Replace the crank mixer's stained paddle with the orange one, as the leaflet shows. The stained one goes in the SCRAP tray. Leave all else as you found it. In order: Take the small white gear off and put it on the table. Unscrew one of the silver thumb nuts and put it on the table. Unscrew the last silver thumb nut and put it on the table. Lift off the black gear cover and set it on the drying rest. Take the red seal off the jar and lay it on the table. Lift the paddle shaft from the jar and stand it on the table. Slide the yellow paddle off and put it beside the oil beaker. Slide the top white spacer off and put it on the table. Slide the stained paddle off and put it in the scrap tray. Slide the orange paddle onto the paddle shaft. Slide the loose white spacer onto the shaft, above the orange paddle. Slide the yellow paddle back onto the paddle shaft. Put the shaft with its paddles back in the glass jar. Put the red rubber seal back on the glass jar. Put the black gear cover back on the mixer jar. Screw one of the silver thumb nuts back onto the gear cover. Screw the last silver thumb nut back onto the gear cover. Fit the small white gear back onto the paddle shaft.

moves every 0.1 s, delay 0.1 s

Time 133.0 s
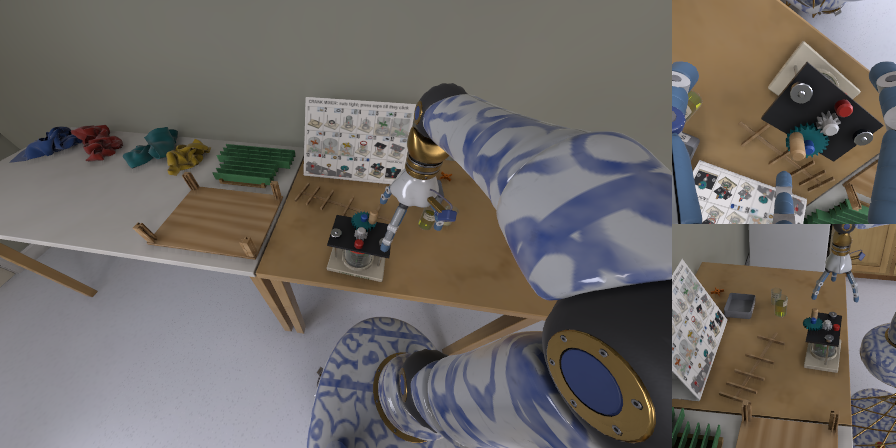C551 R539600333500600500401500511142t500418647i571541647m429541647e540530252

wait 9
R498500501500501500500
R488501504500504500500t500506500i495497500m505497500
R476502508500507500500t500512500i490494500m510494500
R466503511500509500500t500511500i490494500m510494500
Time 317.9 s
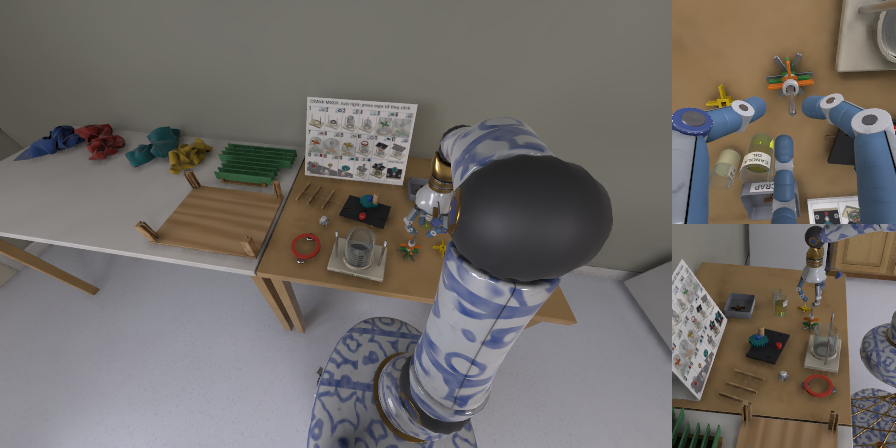C551 R563621347499600496429502571036t500474646i523513647m478513646e537533279

R543520503501489500500
R542529503502489499500
R535532502503488499500e504510526
R524533501503488500500
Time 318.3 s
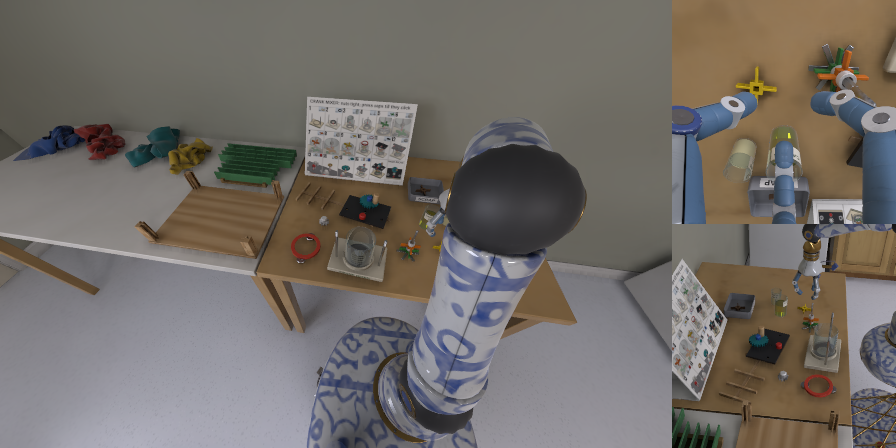C551 R581630349500600498418501558053t500465646i530517647m470517646e538537290

R514526500502491499500
R506513500501496499500
hold
hold
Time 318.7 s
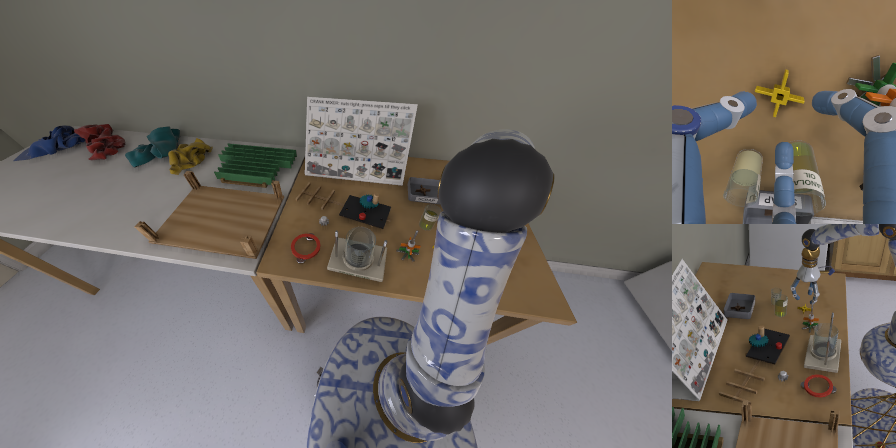C551 R586638349500600500413500549054t500465646i530518647m470518646e540539294

hold
R500512500t500502500i497498499m502499500
R500524500t500505499i492496498m507496499
R500527500t500502500i497498500m502499500
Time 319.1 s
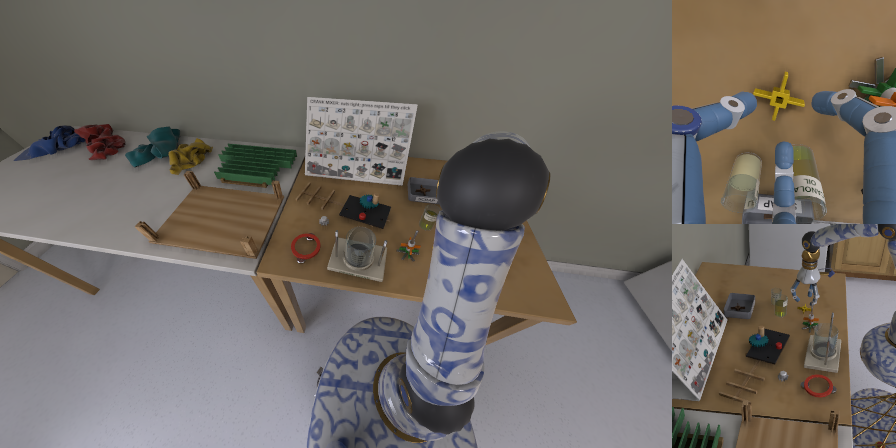C551 R586643349500600499413500549049t500467646i528516646m472517646e540540296

R500524499t500499501i502501501m499500501
R500518500t500497501i504502501
R500512500
R500506499m499501500
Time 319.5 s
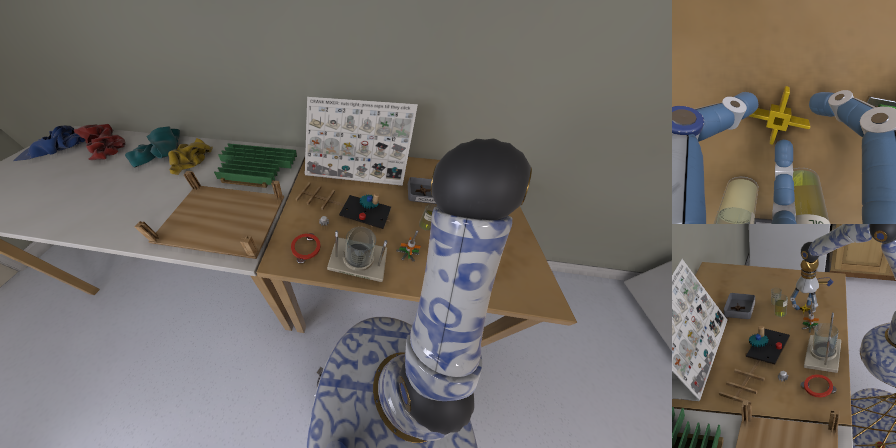C551 R586652349500600499413500549051t500466647i529517647m471516647e541542300

hold
hold
Rt500504500i498499500m503499500
Rt500506500i496498500m504497500
hold
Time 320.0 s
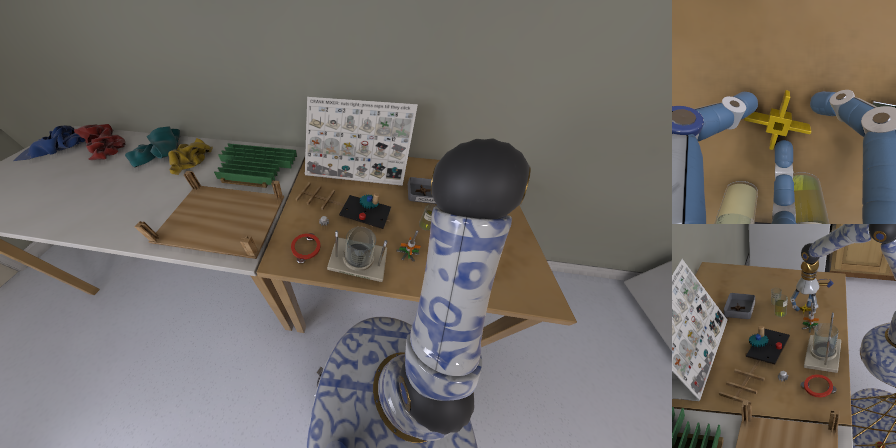C551 R586652349500600500413500549048t500469647i528516647m472516647e541542300

Rt500506500i496498500m504497500
Rt500506500i496497500m505498500
Rt500506500i496497500m505498500
Rt500506500i496497500m505498500
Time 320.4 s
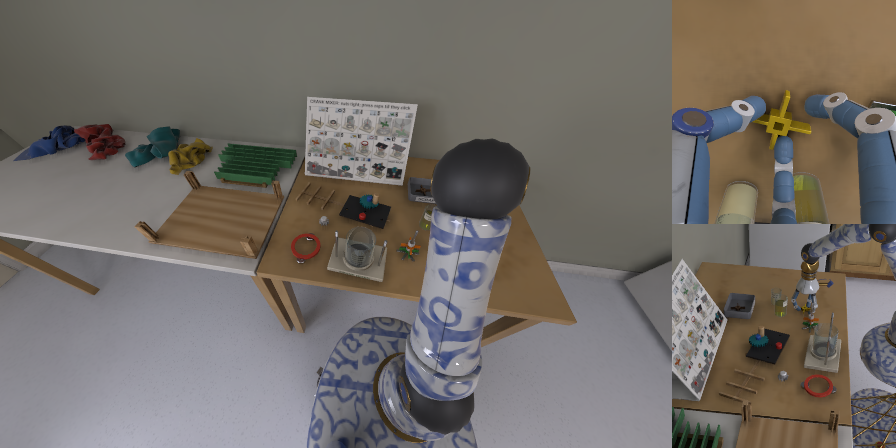C551 R586652349500600500413500549035t500476647i523513647m478513647e541542300

Rt500506500i496498500m504497500
Rt500506500i496498500m504497500
Rt500506500i496498500m504497500
Rt500501499i496498500m501499499
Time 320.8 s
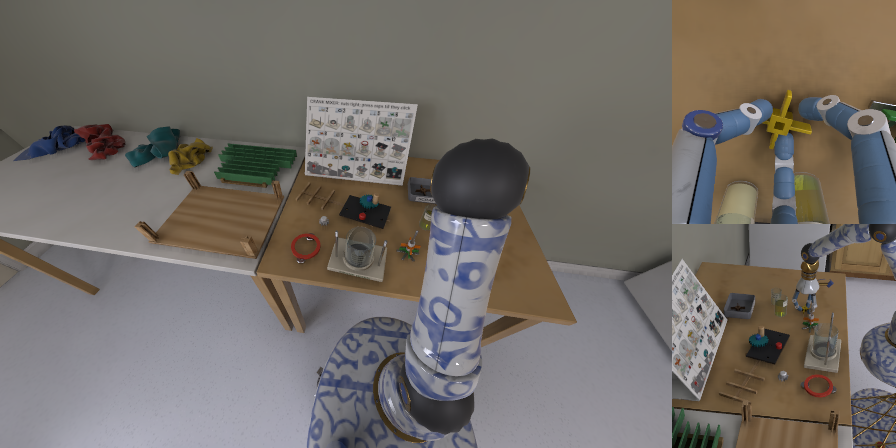C551 R586652349500600500413500549026t500481647i519511647m481511647e541542300

Ri496498500
Rt500500499i496498500m500499499
Ri496498500
R500499500i496497500
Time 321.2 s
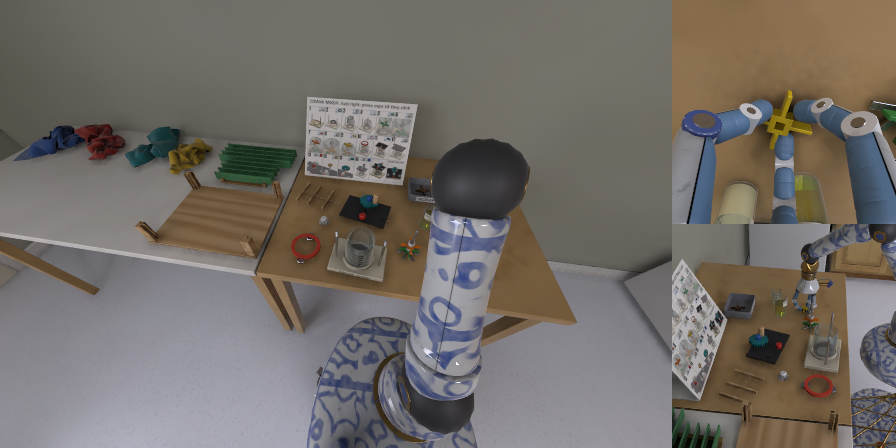C551 R586652349500600500413500549023t500480647i515509647m481512647e541542300

R500496500i496497500
R500491500i495497500
R500486500t500502499i498499499m502499499
R501484500t500506497i494497496m507496497
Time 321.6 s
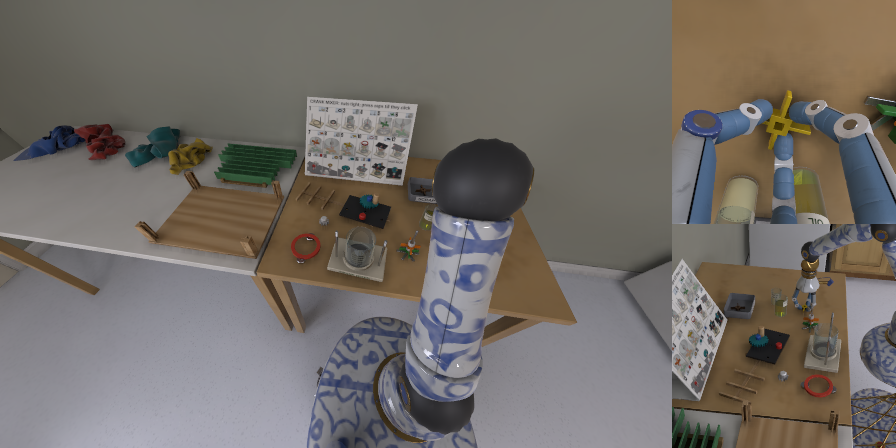C551 R586648349500600500413500549021t500480647i512507647m480511647e540541298

R501489500t500510496i489494493m513494494
R500496500t500511495i487492492m515492493
hold
Rt500507497i490496494m512493494
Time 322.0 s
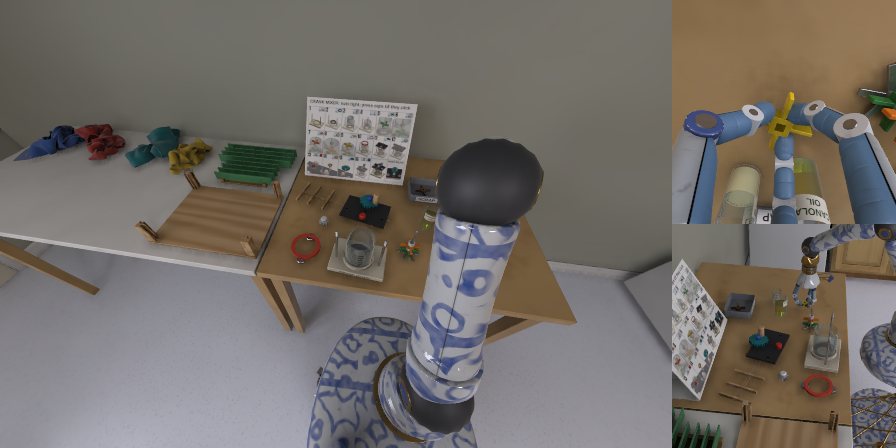C551 R586646349500600500413500549017t500483646i510504645m482511646e540540297

R500498500t500505498i493499497m509493496
R497486500500498500500
R493473499500496500500
R486465498500496500500i492499497e494489477
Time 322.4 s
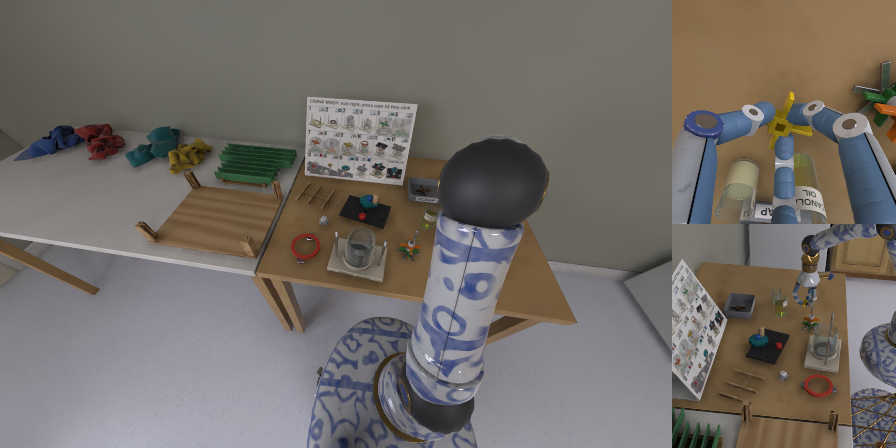C551 R584640349500600500411500546018t500483646i511505645m481511646e540538293

R479463498500497500500t500507497i491498495m511492494e493489473
R471465497500496500500t500508497i489498495m513491494
R467467496499496500500t500509496i488497494m514491493
R465470496499496501500
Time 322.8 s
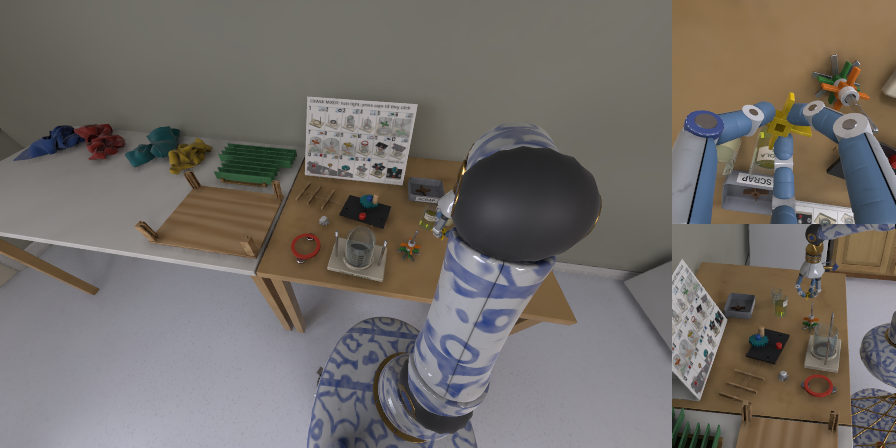C551 R573625347501600500409500542017t500483646i510505645m481511646e538533280

R464474497499496501500
R466482496500496501500
R472490497500496500500
R484496498
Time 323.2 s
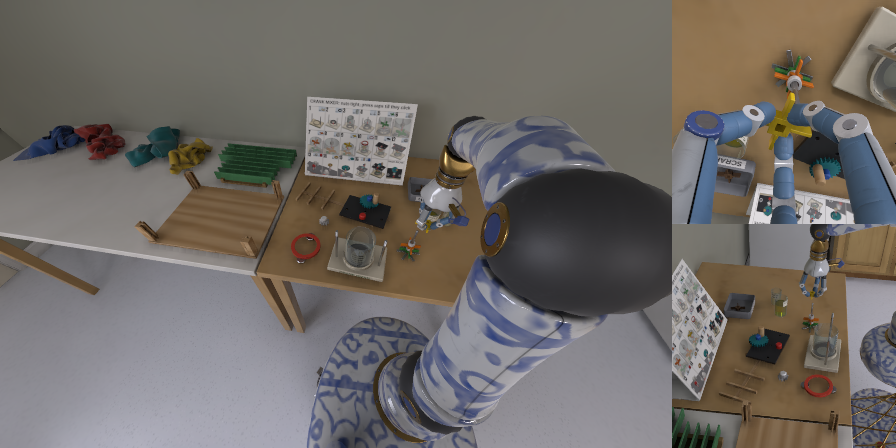C551 R559617346501600500407500536017t500483646i510505645m481511646e540531270

R494499500t500505498i492500497m510493495
R499500500
hold
R500501500i492500497m512493494
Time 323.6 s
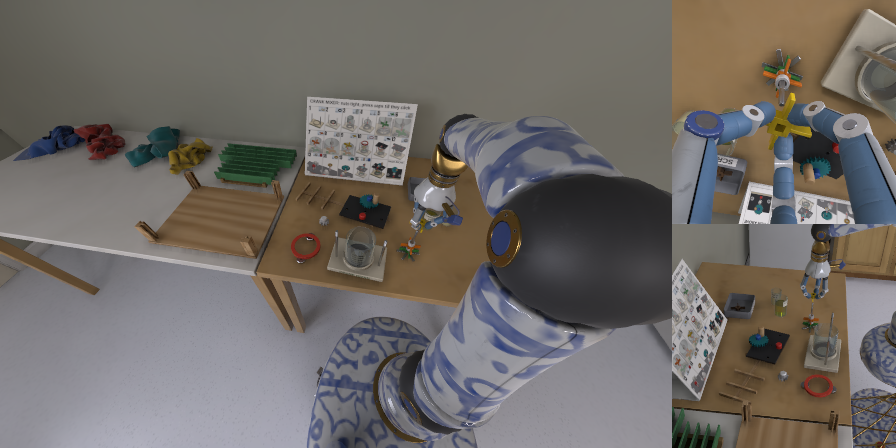C551 R558616346500600500407500536018t500483646i510505646m481511646e540531270

R500506500
R500512499500499501500
R500513499
R500511500500499500500
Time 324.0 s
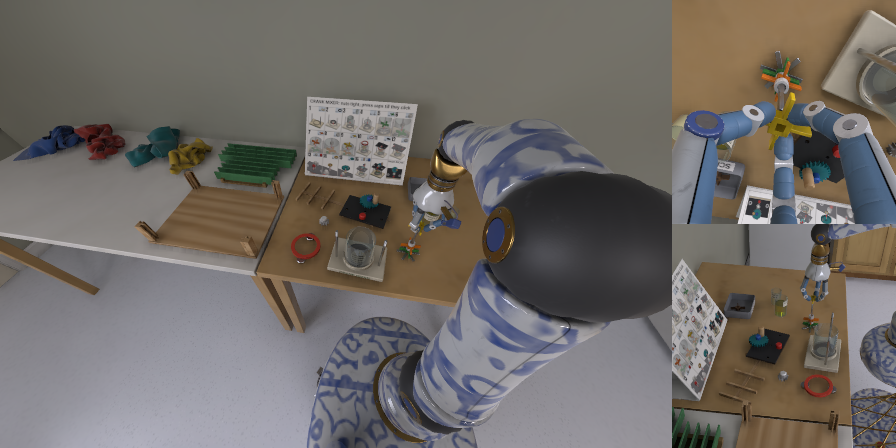C551 R558621346499600500406500535018t500483646i510506646m481511646e539531271

R500509500
R500507500
R500506500
R500506499
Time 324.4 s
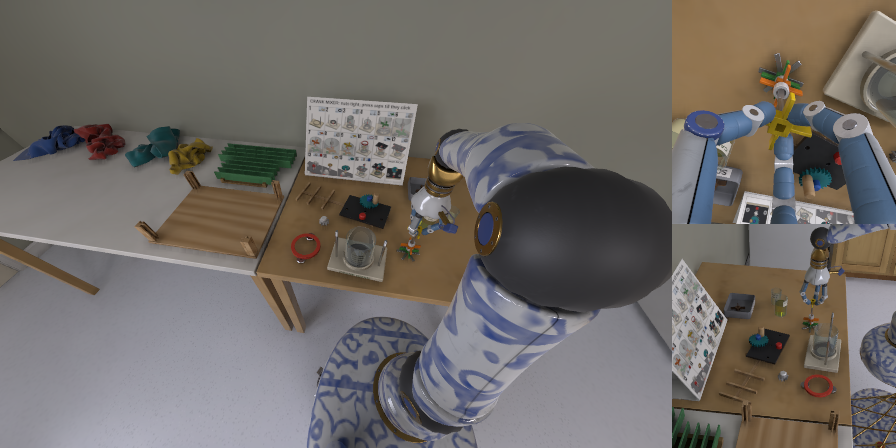C551 R558624346500600500406500534018t500483646i510506646m481511646e538532273

R500504500
hold
R500500500t499504498i492501497
hold
R500501500
R500507500
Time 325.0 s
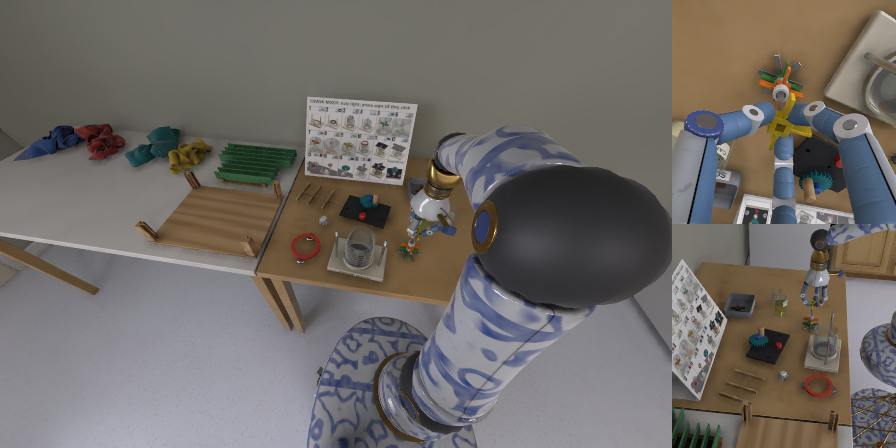C551 R558625346500600500406500534018t500483646i510506646m481511646e538532273

R500513500
R500515500
R500515500
R500516499
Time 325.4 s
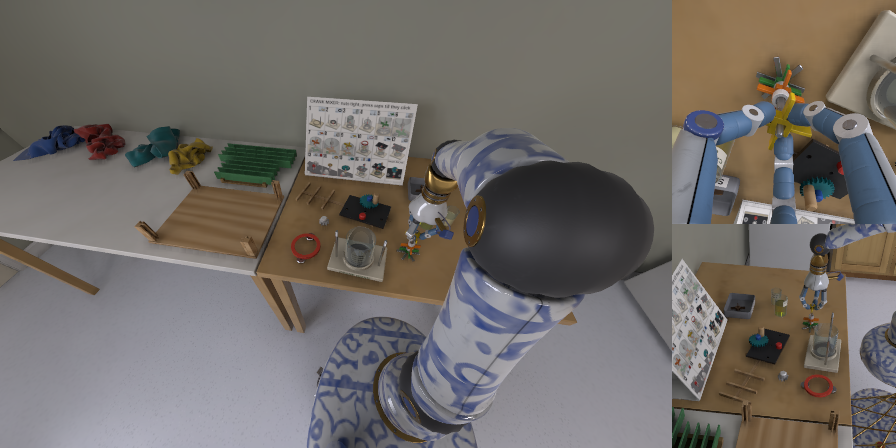C551 R558630346500600500406500534018t500483646i510506646m481511646e537532276

R500515500
R501513500
R500511500
R500506500
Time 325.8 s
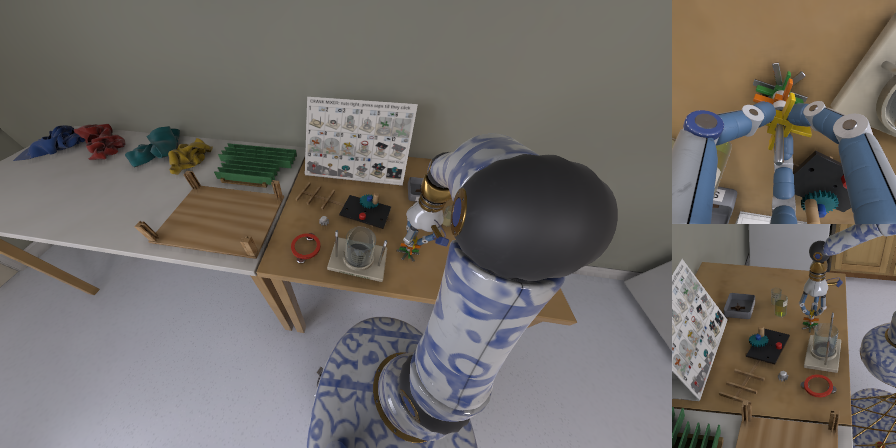C551 R558637345500600500406500534018t500483646i510506646m481511646e536533279

hold
hold
Rt500502500i496500499m506497498
Rt500499500i499500500m501500500
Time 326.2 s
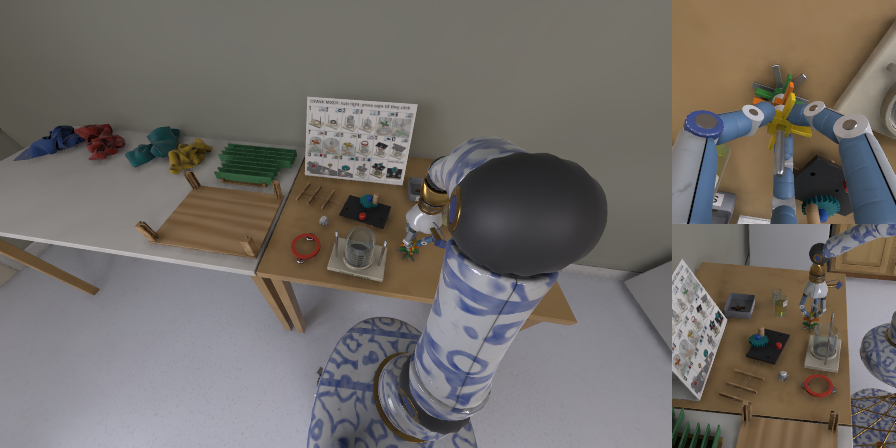C551 R558638346500600500406500534018t500483646i510506646m481511646e536533279

Ri501501500m499500500
Rt500498500i501501500m499501500
Rt500498500i502502500m498501500
Rt500497500i503502500m498501500
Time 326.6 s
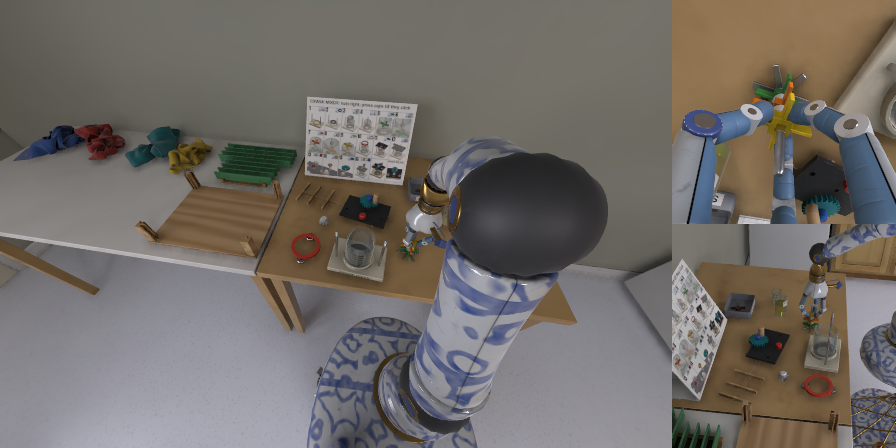C551 R558638346500600500406500534021t500481646i512506646m479512647e536533279

Rt500491500i512508500m492505500
Rt500488500i515509500m489506499
Rm493505500
Rt500494500m498502500
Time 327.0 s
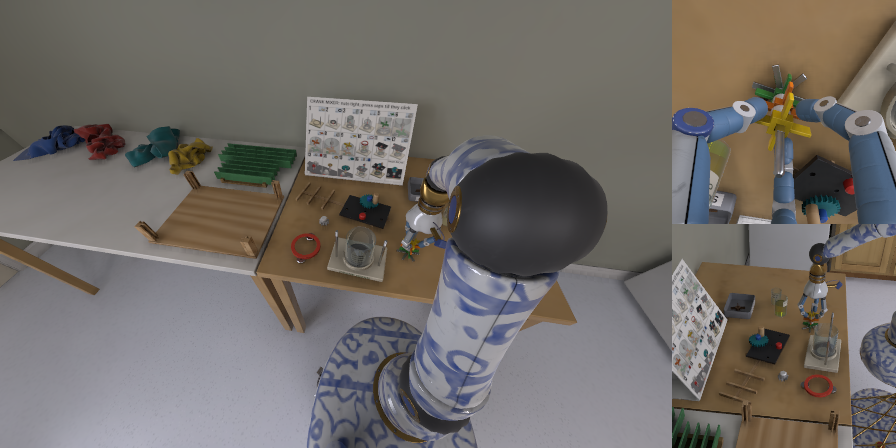C551 R558638346500600500406500534043t500471646i523513646m471516646e536533279

Rm501499500
hold
R500495500i501501500m501499500
R500485500
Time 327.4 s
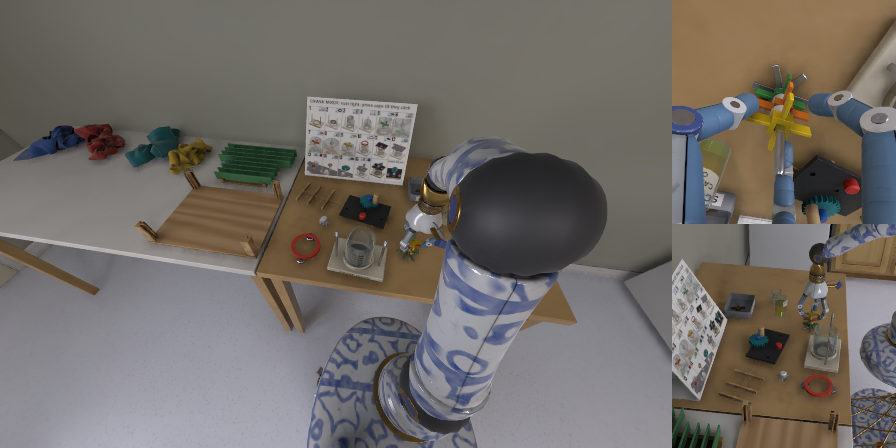C551 R558638345500600500406500534049t500467646i528516646m471516646e536533279

R500475500500502500500
R500470500500507500500
R500472500500512500500t500504500i496497500m505498500
R500476500500515500500t500510500i491495500m509495500
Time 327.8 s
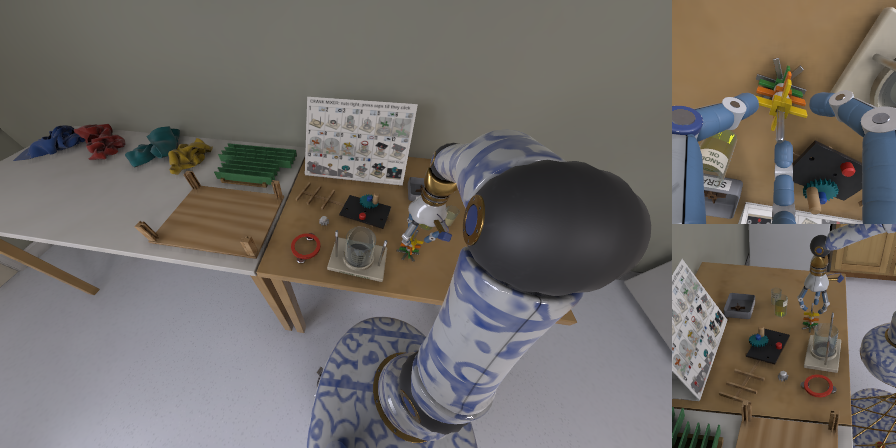C551 R558627346500600500409500541050t500467646i528517646m471516646e538532273

R500481501499517500500t500511500i490494500m510494500
R502488503499518500500t500502500i497498499m503498499
R503494504500514500500t500505498i492496497m508495497
Rt500500501i501500500m501500500
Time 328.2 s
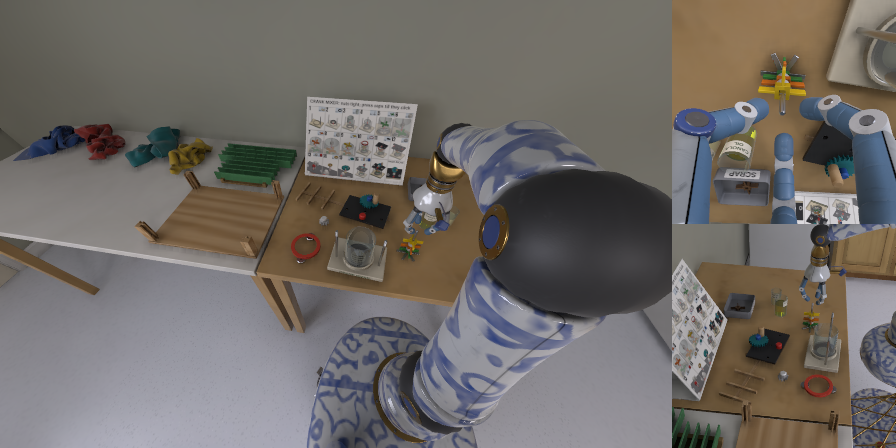C551 R558620346500600500421500562031t500476646i520512646m480512646e539531272

R501499501t500504499i496497499m505497499
Rt500506498i493496497m508496497
R500500500t500499500i501501501m499501501
R500506500t500502500i499500500m501499500
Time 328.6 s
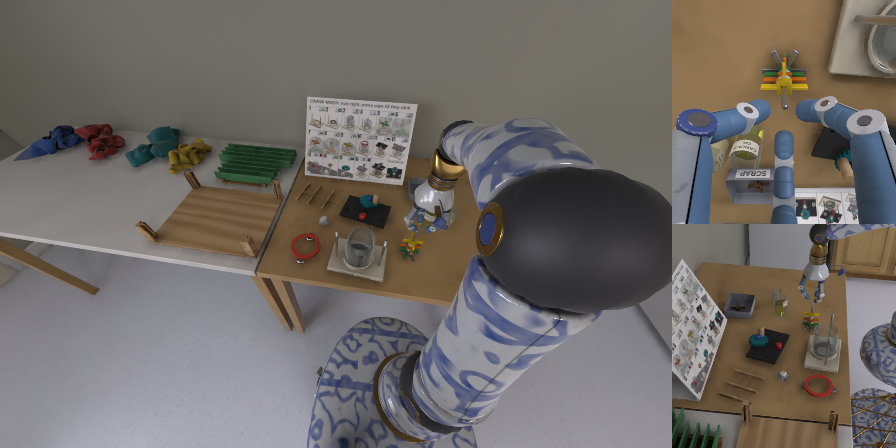C551 R559620347500600500423500564018t500481645i515508644m486508644e539531272

R500516500t500500502i501501503m499500503
R501520500
R500516500t500503501i499499501
R500510500t500502499i498498499m503498498
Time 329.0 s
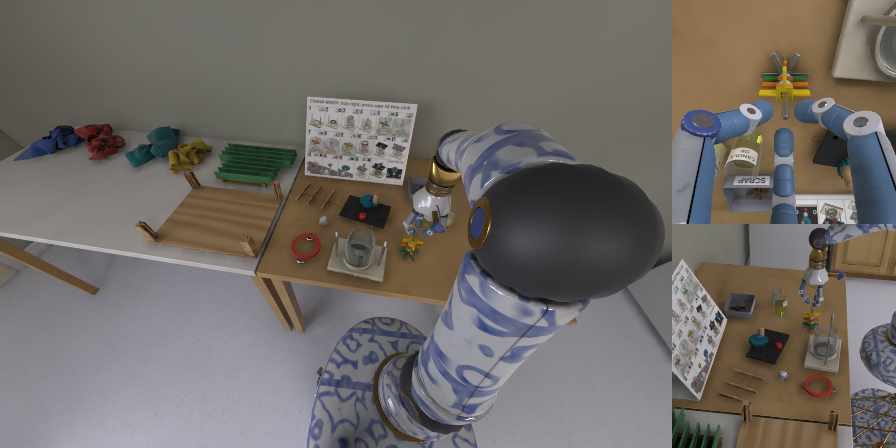C551 R559626347500600500423500564020t500481646i516509646m485508647e538532275

Rt500507497i492495496m509495495
Rt500501499i499499499m502499499
Rt500504499i495498498m505497498
Rt500500502i500501503m499501503
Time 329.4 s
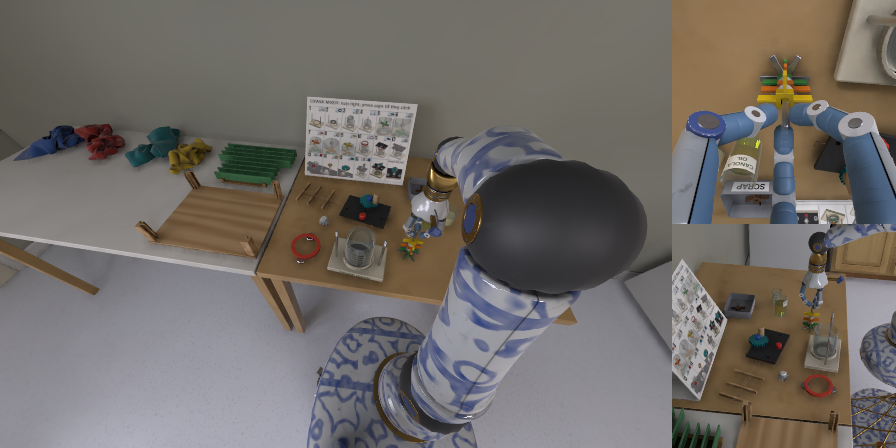C551 R559628347500600500423500564010t500486645i512506644m490506644e537532276

Rt500501502i500500502m500500502
Rt500501502i500500502m496502502
Rt500504501i497498501
Rt500505500i496498500
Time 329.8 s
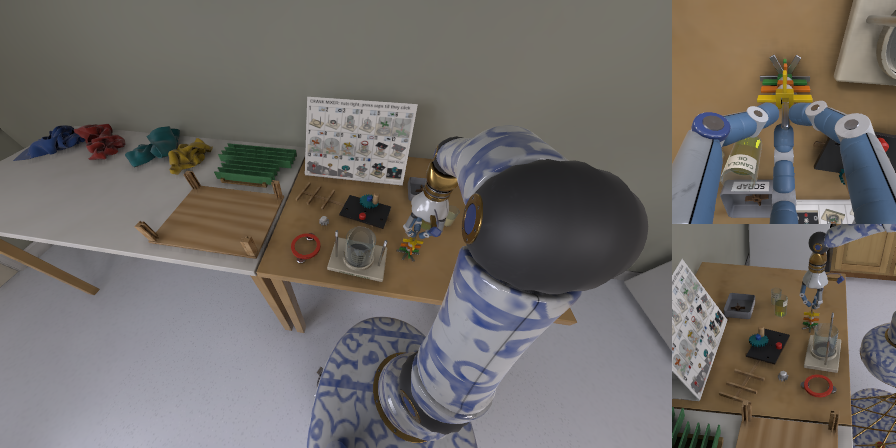C551 R559628347500600500423500564010t500487647i511507646m489506646e537532276

Rt500506500i496497500m499501500
Rt500506499i495497499
Rt500502499i498498499m502499499
Rt500503497i494497496m506497497
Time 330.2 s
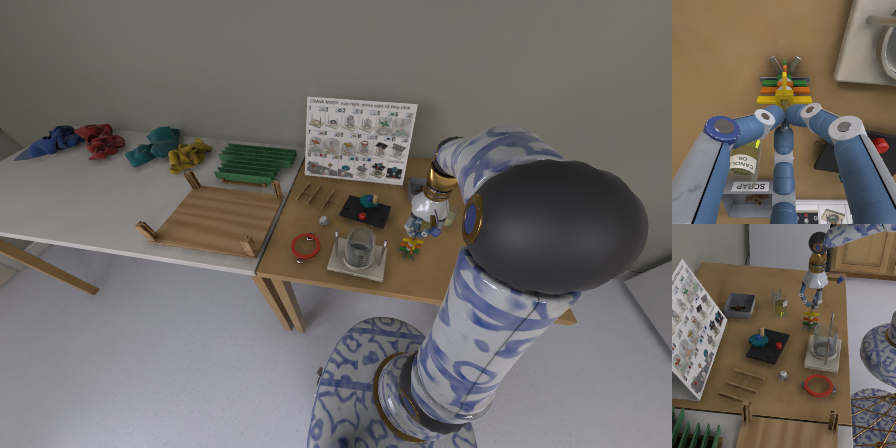C551 R559628347500600500423500564004t500493647i508504647m487507646e537532276

Rt500504497i494496495m507496496
Rt500505497i493496495m508496496
Rt500505497i493497496m509495496
Rt500505497
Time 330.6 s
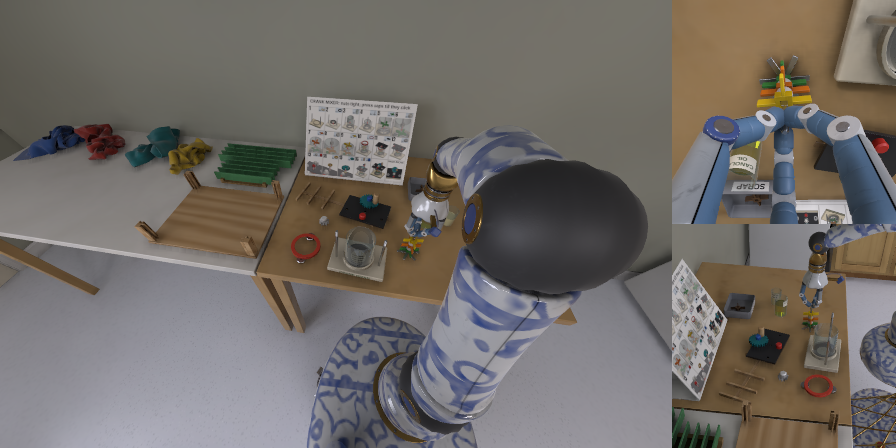C551 R559628347500600500423500564002t500494645i506503645m488507646e537532276

Ri492497496
Rt500505497m509495495
R500497500m509494495
R500493500t500506497i491497495
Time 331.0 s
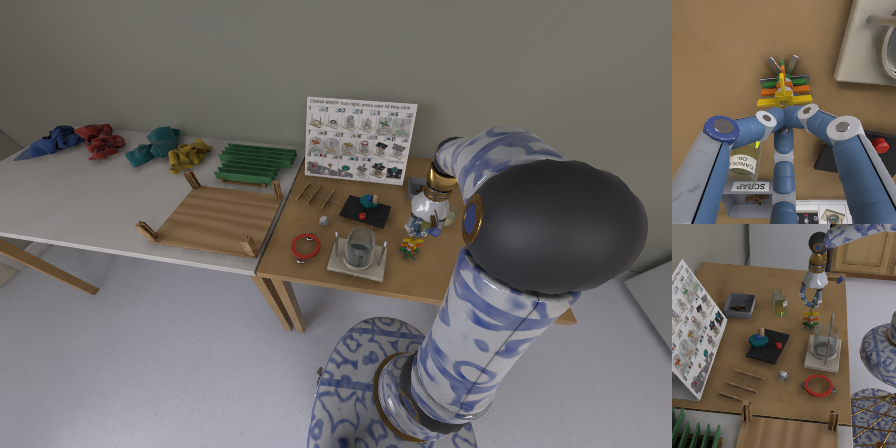C551 R559628347500600500423500564001t500494645i506503645m489506646e537532275

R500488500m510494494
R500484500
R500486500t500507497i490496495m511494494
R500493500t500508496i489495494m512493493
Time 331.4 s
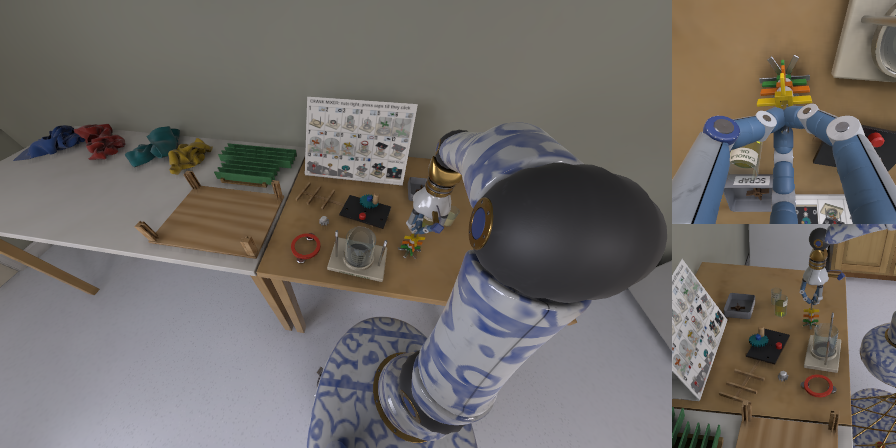C551 R559622347500600500423500564001t500494645i506503645m489506646e539532273

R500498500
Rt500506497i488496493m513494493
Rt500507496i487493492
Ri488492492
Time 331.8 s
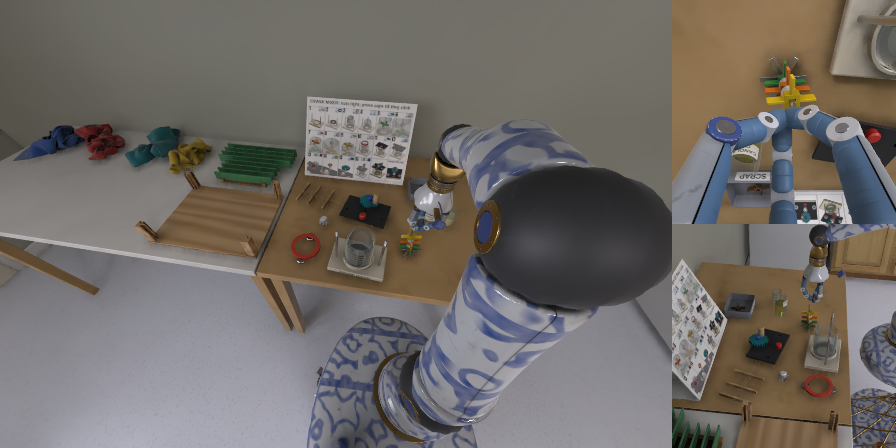C551 R559621347500600500423500564000t500496645i505504646m492503644e539532273

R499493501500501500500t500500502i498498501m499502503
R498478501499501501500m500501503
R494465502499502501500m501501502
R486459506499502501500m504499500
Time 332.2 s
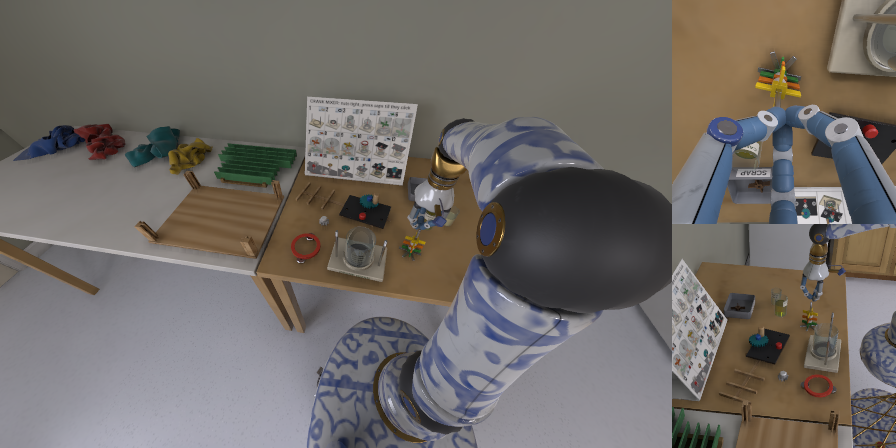C551 R558615347500600499424500565001t500494647i507505648m490504647e539531271

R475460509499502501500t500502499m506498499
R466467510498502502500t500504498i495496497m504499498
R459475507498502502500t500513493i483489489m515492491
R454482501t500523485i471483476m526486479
